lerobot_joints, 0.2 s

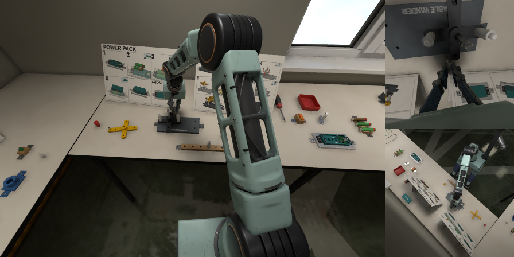R joints -8 45 13 85 -17 35 25, 649 184 838, 27 7 -96, -7 100 5, 13. Torso joints 295. Base. Camera -3 131 1428, 65 -4 -76, -6 -100 0
{"j1.pos": -8.0, "j2.pos": 45.2, "j3.pos": 13.3, "j4.pos": 85.2, "j5.pos": -17.4, "j6.pos": 35.2, "j7.pos": 25.3, "grip.pos": 10, "t1.pos": 295.5, "forward.pos": 0.0, "left.pos": 0.0, "turn_left.pos": 0.0}

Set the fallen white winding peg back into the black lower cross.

{"j1.pos": 0.3, "j2.pos": 44.5, "j3.pos": 19.2, "j4.pos": 85.1, "j5.pos": -8.2, "j6.pos": 35.8, "j7.pos": 24.7, "grip.pos": 0, "t1.pos": 295.5, "forward.pos": 0.0, "left.pos": -0.2, "turn_left.pos": 0.0}
